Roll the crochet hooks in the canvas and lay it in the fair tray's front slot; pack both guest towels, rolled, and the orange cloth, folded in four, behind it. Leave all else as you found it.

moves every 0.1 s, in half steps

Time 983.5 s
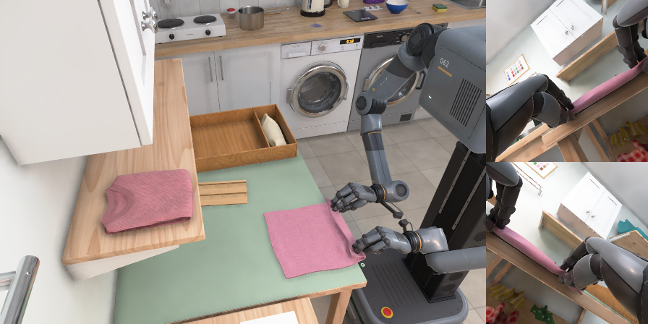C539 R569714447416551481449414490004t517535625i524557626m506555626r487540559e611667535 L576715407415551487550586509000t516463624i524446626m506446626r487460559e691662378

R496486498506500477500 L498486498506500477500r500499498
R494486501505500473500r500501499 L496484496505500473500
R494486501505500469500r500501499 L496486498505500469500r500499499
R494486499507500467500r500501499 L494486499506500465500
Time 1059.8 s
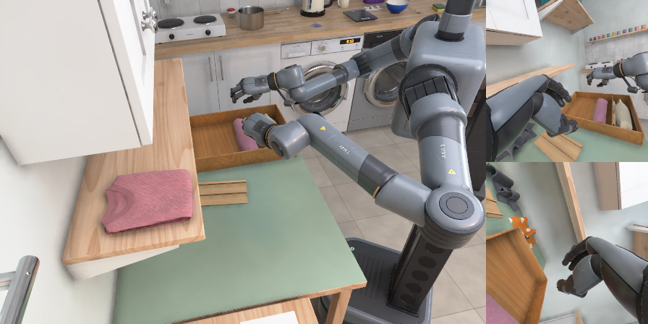C539 R489660538446571544416457466028t517525623i526570624m506570624r487540566e610646573 L506642459506577563573539444039t517481624i526425625m506425625r487460567e588622355

R498500484507500505500t500498500i500500501r500500501 L505490473508514501500m500501500
R499500488506500503500i500501500 L504494479504510502500i500501500
R499500492 L503494486502506500500
R500500496502500502500 L501496494502504500500
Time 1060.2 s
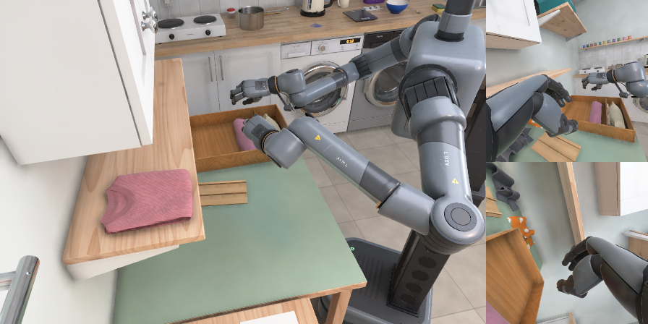C539 R488660535444568547417457464030t517523623i526570625m506570624r487540567e609647572 L507640454511575566569542441038t517481624i526426625m506426624r487460567e590628357

hold
hold
hold
B500500504
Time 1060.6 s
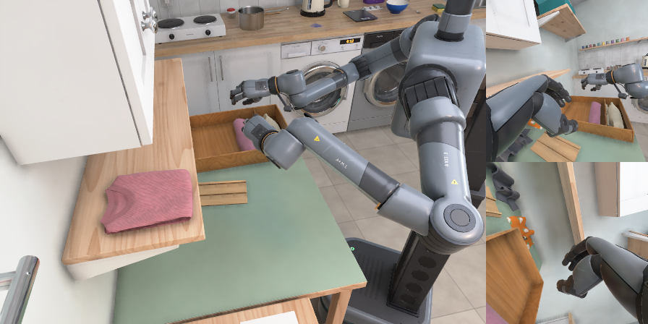C539 R488660535443567548418456464030t517523623i526571624m506570624r487540567e609647571 L507640454511574566568543441038t517481624i526426625m506426624r487460567e590629357

B500500512
B500500526
R500500498 B500500539
R500500496 L502500496 B500500551
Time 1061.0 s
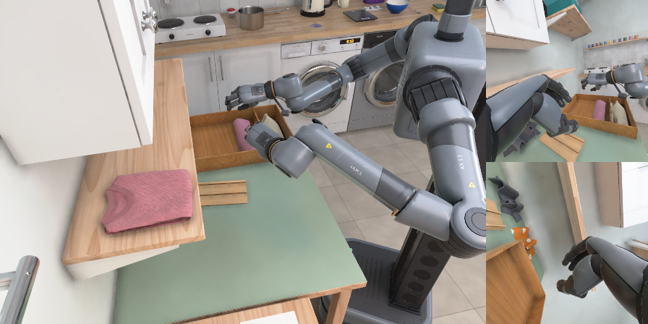C539 R483660522439567542421456457030t517523623i526571624m506570624r487540567e603647569 L509640443505574567573543447038t517481624i526426625m506426624r487460567e598629354

R499500494 L501500494 B500500559
B500500567
B500500572
B500500575
